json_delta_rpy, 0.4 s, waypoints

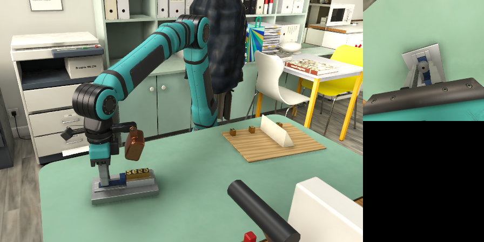R 378 -691 870, 0 0 -100, -89 46 0, 27. Camera 1015 -931 1353, -71 56 -43, 62 79 1

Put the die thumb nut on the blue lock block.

{"arm": {"position": {"x": -1.2, "y": 0.2, "z": -1.6}, "rotation": {"roll": 0.0, "pitch": 0.1, "yaw": -55.7}, "grip": 0.16}}
